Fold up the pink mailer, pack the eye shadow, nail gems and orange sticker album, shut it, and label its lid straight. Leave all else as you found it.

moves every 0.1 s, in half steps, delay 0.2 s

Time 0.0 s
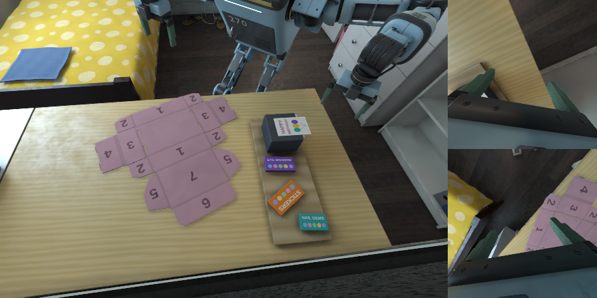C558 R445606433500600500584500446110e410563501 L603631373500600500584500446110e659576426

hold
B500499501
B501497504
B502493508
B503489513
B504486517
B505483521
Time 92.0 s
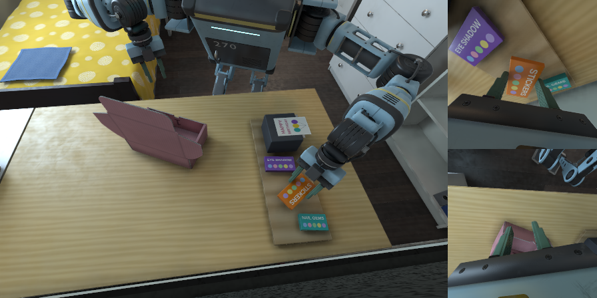C558 R442624402512598487591494541039e376586455 L560645306474594478564500423056e630593371

L507474507e509484505
L513448512500502500500e513474510
L509434520501504501500
L494436527501506501500
L462456538501514499500
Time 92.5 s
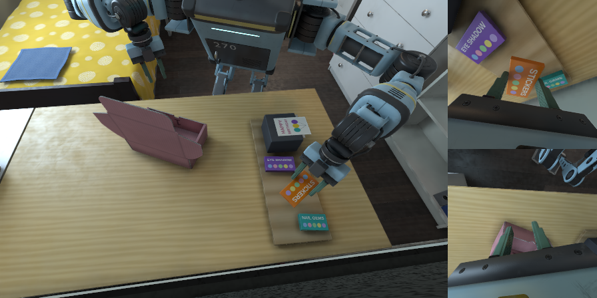C558 R443624402512598487591494541039e376587455 L561640307474594478564500423056e632590373

L425476548500522500500
L400490554500528500500e459488470
L391496557500530500500
L389498560500530500500
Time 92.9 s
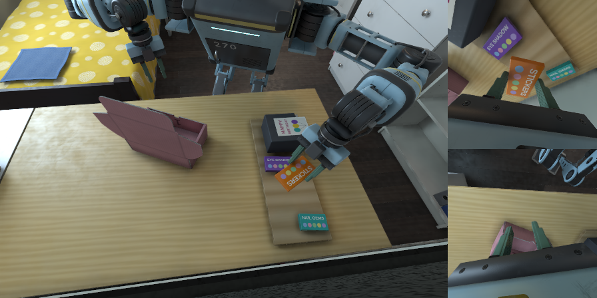C558 R443624402512598487591494541039e376586455 L550629317471594482553500415056e628586370

L389502560500532500500
L389500560500532500500e430494464
L387500559500532500500e418492464
L384500553500532500500e413494467
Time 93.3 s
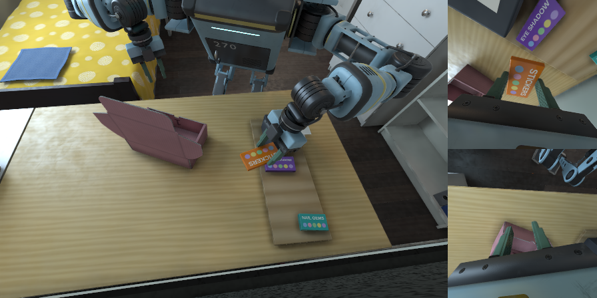C558 R443624402512598487591494541039e376586455 L526629330468594489532500405056e614586361

L383502546501534501500e399498470
L381502542501536501500e393504476
L381506539499536501500e389506484
L380508540499536501500e382508491
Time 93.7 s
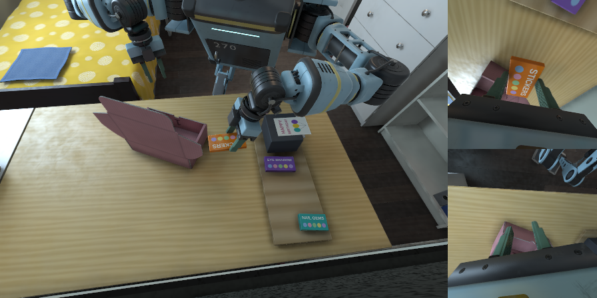C558 R442624402512598487591494541039e376586455 L501629341466594498507500400056e592585355

L379504538499536501500e381506501
L382508537500534500500e380506511
L389514536501528501500e389508519
L405532531500518503500e406516521
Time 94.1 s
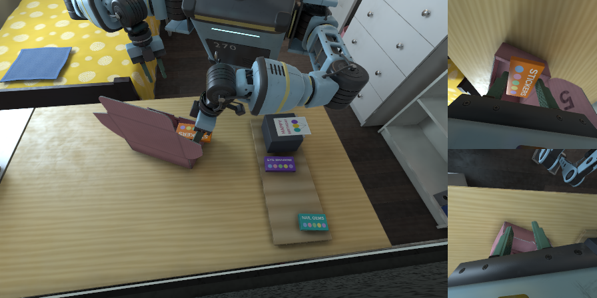C558 R443624402512598487591494541039e376587455 L478631348467594506483500401056e573586354

L423548524499510501500
L448568514
L471580508
L487578502
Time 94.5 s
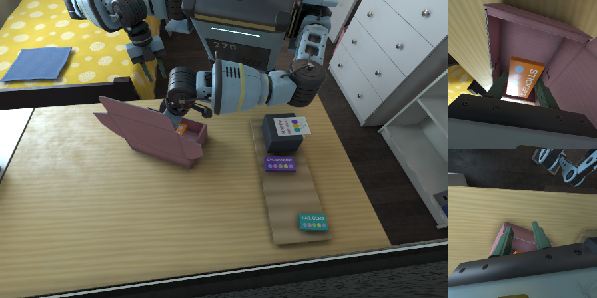C558 R442624402512598487591494541039e376587455 L455639356468594512467500406056e548592360

L496566502
L500548500e500522503
L500530500500500500512e499510501
L500514500
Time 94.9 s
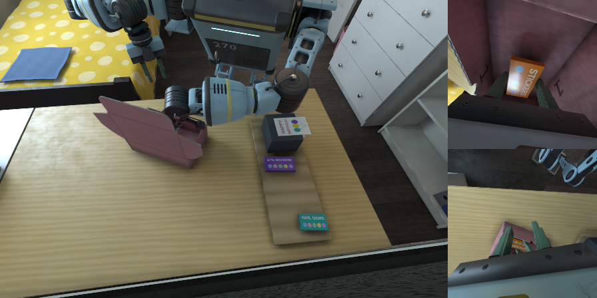C558 R443624402512598487591494541039e376587455 L452655357468594511467500405056e547600361

hold
L501500499
hold
hold
